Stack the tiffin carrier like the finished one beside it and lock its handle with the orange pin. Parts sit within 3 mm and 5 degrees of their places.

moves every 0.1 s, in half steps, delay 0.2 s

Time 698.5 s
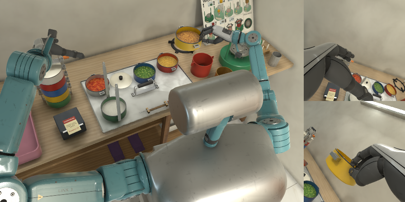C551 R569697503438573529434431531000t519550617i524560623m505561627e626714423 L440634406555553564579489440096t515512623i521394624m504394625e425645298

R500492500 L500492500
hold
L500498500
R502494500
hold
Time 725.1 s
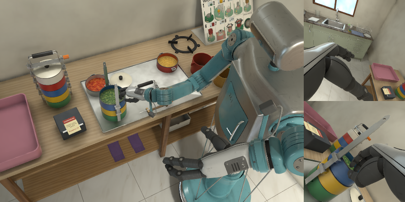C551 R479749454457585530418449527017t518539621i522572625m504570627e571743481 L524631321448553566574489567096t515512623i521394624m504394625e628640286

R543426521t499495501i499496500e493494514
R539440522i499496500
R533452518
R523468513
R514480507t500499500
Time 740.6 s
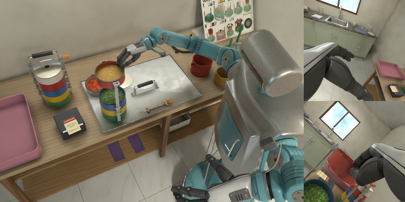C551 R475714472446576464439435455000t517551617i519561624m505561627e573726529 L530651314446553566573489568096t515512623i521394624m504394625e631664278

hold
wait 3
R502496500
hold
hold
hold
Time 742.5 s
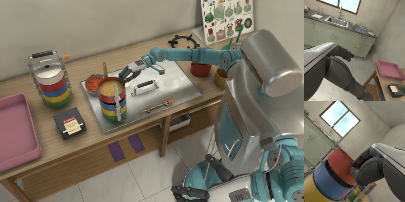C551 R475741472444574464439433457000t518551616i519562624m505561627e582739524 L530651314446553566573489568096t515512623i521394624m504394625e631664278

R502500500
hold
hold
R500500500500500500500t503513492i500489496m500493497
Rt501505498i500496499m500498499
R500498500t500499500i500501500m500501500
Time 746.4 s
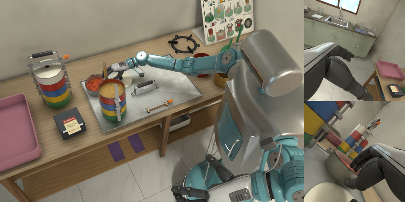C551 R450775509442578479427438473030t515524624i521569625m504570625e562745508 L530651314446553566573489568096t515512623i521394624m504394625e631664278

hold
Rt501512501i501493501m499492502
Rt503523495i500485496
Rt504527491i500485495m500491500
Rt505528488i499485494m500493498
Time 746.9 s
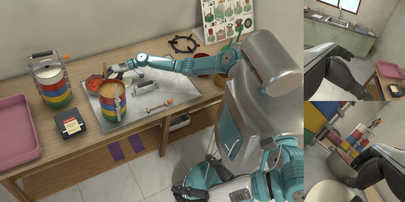C551 R450776509442579479426438473022t516529625i522566626m504566626e562746507 L530651314446553566573489568096t515512623i521394624m504394625e631664278

Rt505525486i499486494
Rt504525484m500493498
R500498500t504526482m501491497
Rt503524484m501490497
Rt503520486i499487494
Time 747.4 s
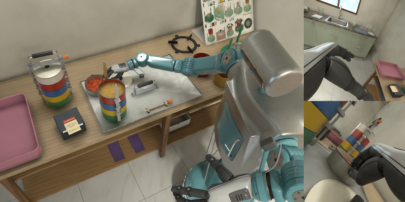C551 R450777509442579479426438472000t519549618i522560624m504562627e562746507 L530651314446553566573489568096t515512623i521394624m504394625e631664278

Rt503518488
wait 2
R502484502496500506500
R502464502495500510500
R500432504
R496402508496500504500
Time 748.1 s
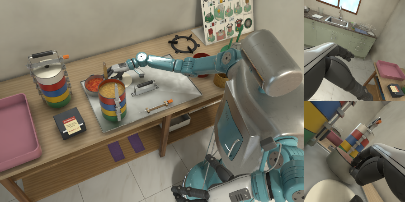C551 R450776509441578478427437473000t519551617i523562624m504563628e562746507 L530651314446553565573489568096t515512623i521394624m504394625e631664278

R497388510
R498386508498502502500e507454546
R502386504e507450546
R504386502e502450540
R506388500
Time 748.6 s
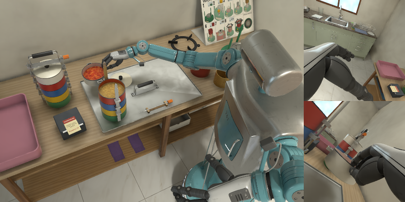C551 R450752511439576477429435475000t519552617i523562624m504563628e565738516 L530651314446553566573489568096t515512623i521394624m504394625e631664278

R508386496
R513388487500502502500
R519388481
R524394470
R530400460
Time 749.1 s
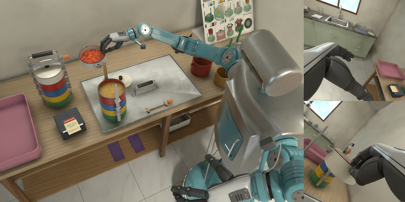C551 R451722510438576478428435475000t519552616i523562624m504563628e565725526 L530651314446553565573489568096t515512623i521394624m504394625e631664278

R541414445498502502500
R548432431
R555456418
R557478410
R555500411
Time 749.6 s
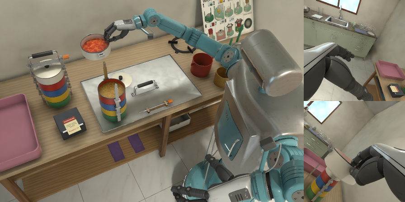C551 R461698498438576480428435476000t519552616i523562624m504563628e566715530 L530651314446553565573489568096t515512623i521394624m504394625e631664278

R553512415
R546516427498500500500
R535516442
R524512458
R516508473498500502500
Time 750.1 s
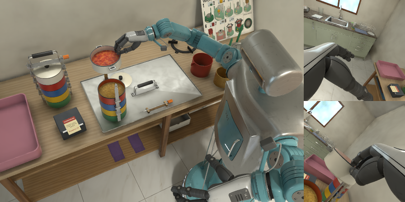C551 R474698475438576480428435476000t519552616i523562624m504564628e568717530 L530651314446553565573489568096t515512623i521394624m504394625e631664278

R507502488
hold
R500498500
hold
hold
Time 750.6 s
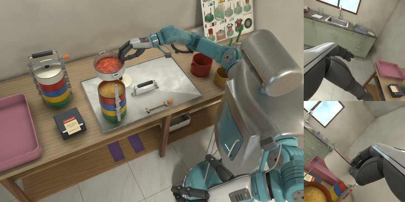C551 R478700469438575480428434477000t519552616i523562624m504563628e567720529 L530651314446553565573489568096t515512623i521394624m504394625e631664278

hold
R500516500498504504500
R500534500494506508500
R500544500494506508500
R502544500
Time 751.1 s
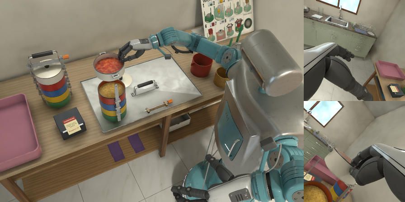C551 R478703469436575480429433479000t519552616i523562624m504563628e568721529 L530651314446553566573489568096t515512623i521394624m504394625e631664278

R502536500
R500528500
R500520500
R500516500
R502508500
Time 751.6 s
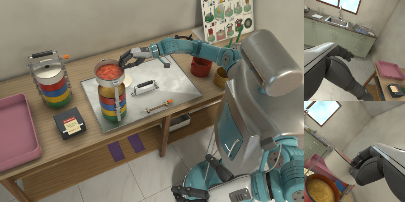C551 R478713469434573480430431481000t519552616i523562624m504563628e573730527 L530651314446553566573489568096t515512623i521394624m504394625e631664278

hold
hold
hold
R500520500
R500542500
R500556500
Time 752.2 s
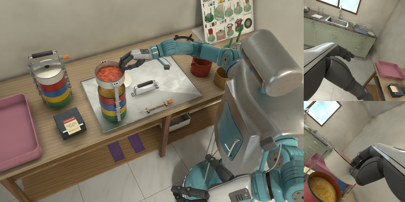C551 R478715469434573480430431481000t519552616i523562624m504563628e574731527 L530651314446553566573489568096t515512623i521394624m504394625e631664278

R500556500
R502548500
R502534500
R502524500
R500518500
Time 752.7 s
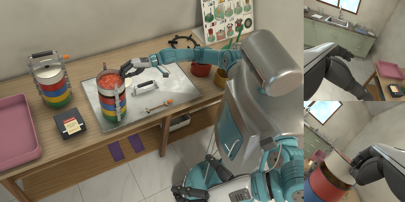C551 R478728469434573480430431481000t519552616i523562624m504563628e580738524 L530651314446553566573489568096t515512623i521394624m504394625e631664278

R500508500
hold
R502500500500500500500
hold
R500500500500500498500t502514491i498488495m500491496
Rt501505497i499495499m500496499
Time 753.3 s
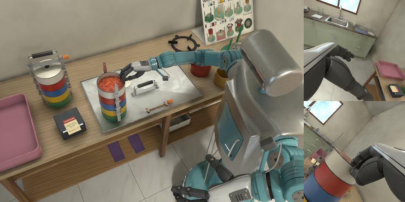C551 R478732469434573480430431481000t519552616i523562624m504563628e582740523 L530651314446553565573489568096t515512623i521394624m504394625e631664278

Rt500499500i500501500m500501500
Rt500499500m500501500
Rt500498501i501502500m500502500
Rt500498501i501502500m500502500
Rt499489503i500506500m500506498
Rt498475506i500514501m500509497
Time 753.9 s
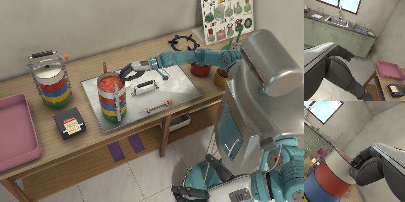C551 R478732469435573480429432481000t518550617i523564624m504566629e581740523 L530651314446553566573489568096t515512623i521394624m504394625e631664278

Rt497473506i498513501
Ri498507501m500504499
Rt499491502i498500500
Ri499497500m500499499
Rt500499501i500496500
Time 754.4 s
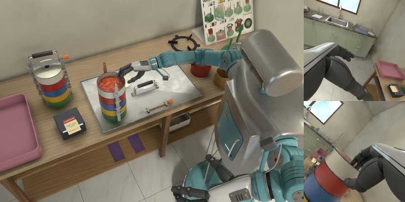C551 R478732469435573480429432481039t515523623i522578625m504574626e581740523 L530651314446553566573489568096t515512623i521394624m504394625e631664278

Ri500497500
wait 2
R500496500
R500480500
R500458502
R503436516508498502500
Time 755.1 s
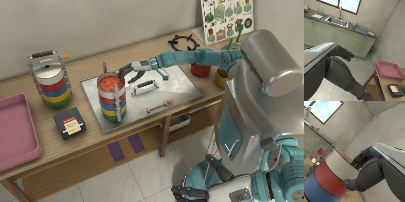C551 R478732469435573480429432481038t515521625i521574625m504573625e581740523 L530651314446553566573489568096t515512623i521394624m504394625e631664278

R506426536518494501500
R512442565528490500500
R513472585534488500500
R513506589534488502500
R509534590534488502500
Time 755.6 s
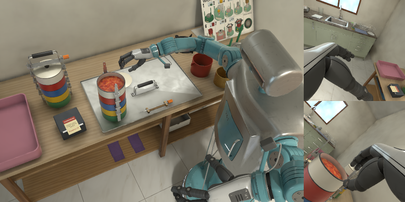C551 R479718477435575487430435470038t515521625i521573625m504573625e581723533 L530651314446553566573489568096t515512623i521394624m504394625e631664278

R507558588532490502500
R505572580532490502500
R500582572532490500500
R496588564530490500500
R489594555530490500500
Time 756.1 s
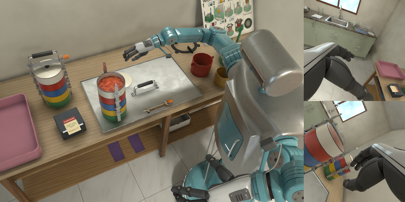C551 R482728501435576503436447444038t515521625i521573625m504573625e594717537 L530651314446553566573489568096t515512623i521394624m504394625e631664278

R485596549530490500500e488502499
R476596540532490500500e472502498
R470594530534488502500
R463580520536488502500
R463566510534490502500
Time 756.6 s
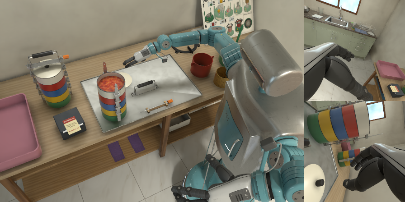C551 R479752516434573517442465426038t515521625i521573625m504573625e593716537 L530651314446553565573489568096t515512623i521394624m504394625e631664278

R466546502530490500500
R474532496524492499500
R482518495516494499500
R488512497510496501500
hold
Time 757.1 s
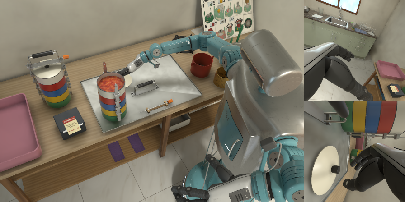C551 R469768519431566531450487414038t515521625i521573625m504573625e582722534 L530651314446553565573489568096t515512623i521394624m504394625e631664278

R498502498502500500500
hold
hold
hold
hold
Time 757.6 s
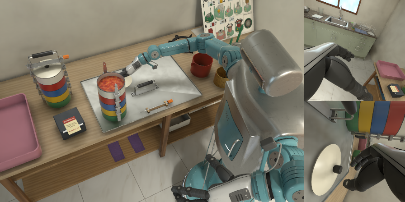C551 R468769518430564533452492413038t515521625i521573625m504573625e581724532 L530651314446553565573489568096t515512623i521394624m504394625e631664278

hold
R502502502
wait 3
R498512498
R496526498
R498534500
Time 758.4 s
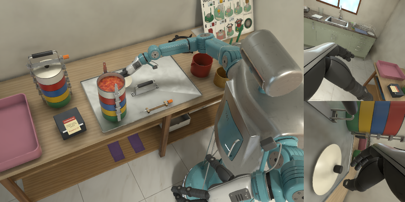C551 R468770519430564533451491413038t515521625i521573625m504573625e581724532 L530651314446553566573489568096t515512623i521394624m504394625e631664278

R500532500
R500524500
R500516500
R500508500
hold
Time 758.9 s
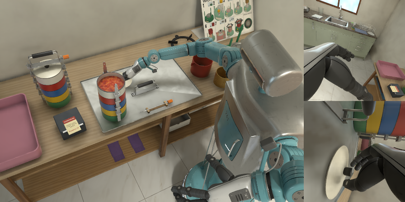C551 R468777518430564533452492413038t515521625i521573625m504573625e580730530 L530651314446553566573489568096t515512623i521394624m504394625e631664278

hold
Rt501508500i500492500m500493500
Rt501514500i501493501m499492500
Rt502520497i501487497m500488496
Rt503521495i500487496m500488495
Rt503522493i499487496m501488495
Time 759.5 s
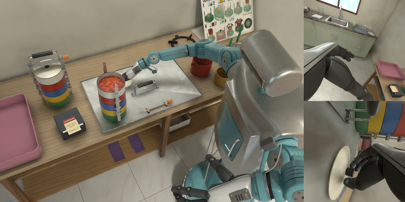C551 R468778518430564533451491413026t516527625i522568626m504568625e580731529 L530651314446553566573489568096t515512623i521394624m504394625e631664278

Rt503522492i499487496m501489494
Rt502523491m501489494
R500502500
Rt501522491
hold
hold
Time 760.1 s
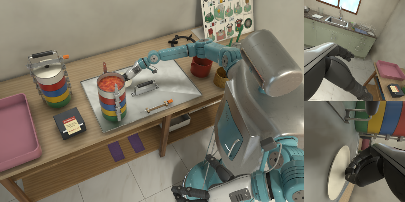C551 R468778518430564533452491413013t517535624i524565625m505561622e580731529 L530651314446553566573489568096t515512623i521394624m504394625e631664278

R500480500500498498500
R498452500500494500500
R488420501500488502500
R484402499500482500500
R482390495500480500500
R483390489500482500500
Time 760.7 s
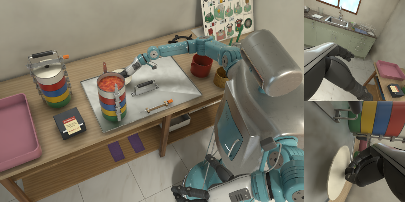C551 R467769518429564529456492411013t517535624i524565625m505561622e580726531 L530651314446553566573489568096t515512623i521394624m504394625e631664278

R487390483500484500500e476460505
R491390479500484500500e474462504
R494392474500484500500e472468500
R496394470500484500500e470474496
R498394464500484500500
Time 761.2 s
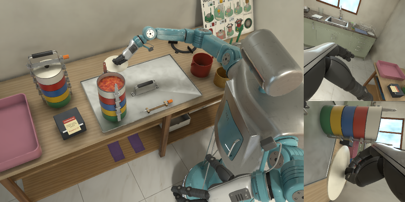C551 R463739514425564517471492405013t517535624i524565625m505561622e574716533 L530651314446553565573489568096t515512623i521394624m504394625e631664278

R502396460498484500500
R503398454498484500500
R503402448500482502500
R502410438500480502500
R504420428500480500500
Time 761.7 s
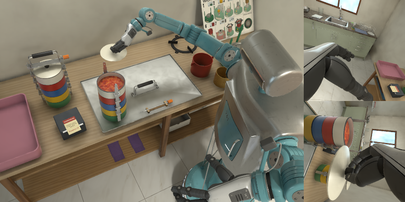C551 R462711504424564506485492401013t517535624i524565625m505561622e564710530 L530651314446553565573489568096t515512623i521394624m504394625e631664278

R505444412500478500500
R504470402498478500500
R500506402498478500500
R497530410500480500500
R497544426500486500500
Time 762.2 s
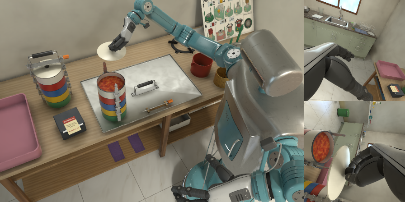C551 R463694482424564491505492400013t517535624i524565625m505561622e550707521 L530651314446553565573489568096t515512623i521394624m504394625e631664278

R496540442498490500500e495520488
R498532462498492500500
R499520478
R499510488
hold
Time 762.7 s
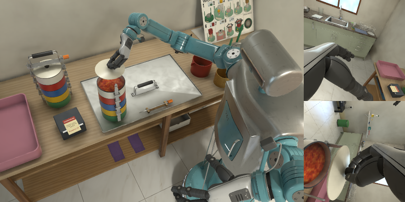C551 R462703464425564481517491402013t517535624i524565625m505561622e546712516 L530651314446553565573489568096t515512623i521394624m504394625e631664278

R502500500
hold
R500502502
R500520502
R500540504
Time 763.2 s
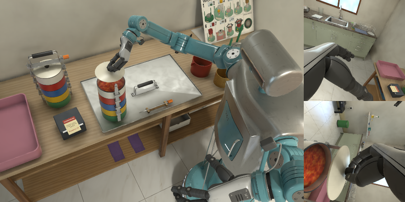C551 R462704462426564481518491402013t517535624i524565625m505561622e546713516 L530651314446553566573489568096t515512623i521394624m504394625e631664278

R500554504498500500500
R500558504
R500550502
R500538500
R500526498
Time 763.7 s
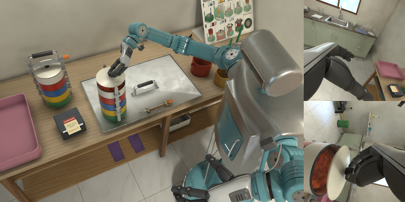C551 R462715463426564480518490402013t517535624i524565625m505561622e549718517 L530651314446553566573489568096t515512623i521394624m504394625e631664278

R500520500
R500510500
hold
hold
R500504500t501517494i499490497m500491496
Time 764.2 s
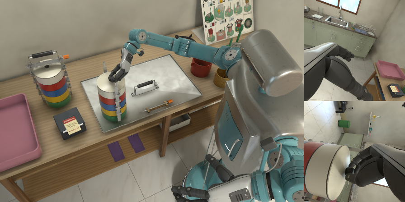C551 R462721463425563480518490402013t517535624i524565625m505561622e551721518 L530651314446553566573489568096t515512623i521394624m504394625e631664278

Rt500506498i500497499m500497498
Rt500499500i500501500m500501500
R496502498t500499500i500501500m500502500
R482498493t500498500i500502500m500502500
R463496486t500498500i500502500m500503501
R451498483t500493500i500506500m500506501
R451504483t499488500i498508500m500510502
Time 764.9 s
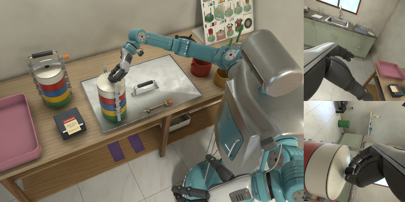C551 R461721462425564480518490402017t517533624i524567625m504563622e550721517 L530651314446553566573489568096t515512623i521394624m504394625e631664278

R465512488i498505500m500508502
R480514493t498493500i498501500m500504502
R492510498m500501501
Ri499499500
hold
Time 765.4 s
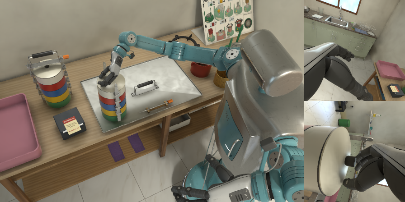C551 R451723459426564480518490402037t516521624i522574625m504573625e542720508 L530651314446553565573489568096t515512623i521394624m504394625e631664278

hold
R500502500
R498506500
R498508498
R498510498
R498512500t501500500
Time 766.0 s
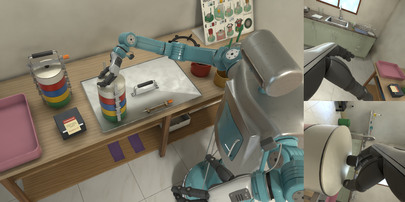C551 R450724459425564480518490402038t515520624i521573625m504573625e542720508 L530651314446553566573489568096t515512623i521394624m504394625e631664278

R498516500
R498518498t502500500i501501501
R498520498
R498522500t503500500
Rt504500500
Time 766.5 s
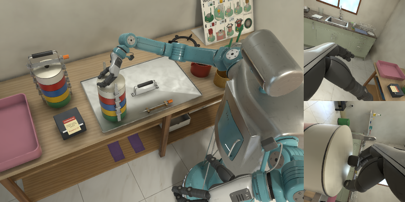C551 R450724458425563480518490402038t513520624i520573625m504573625e542721508 L530651314446553566573489568096t515512623i521394624m504394625e631664278

R498520500
Rt505500500
Rt506500501i503499500
R498508500t506494501i503505500m500506500
R500486500t507487500i504512499m500512500
R502456502t507479500i504520499m500516500
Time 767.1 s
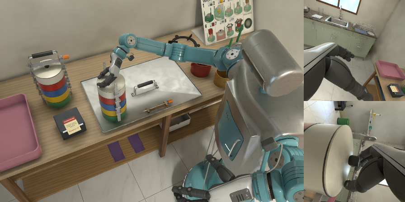C551 R450725458424562480518489402039t513520624i520574626m504573625e543721508 L530651314446553566573489568096t515512623i521394624m504394625e631664278

R504424502t505473498i501520499m500518500
R506424500500504502500t498481499i498516500m500518500
R504448496500514502500t496486498i497511500m500517500
R498472492502524502500t496495499
R495482482502532502500i499504499
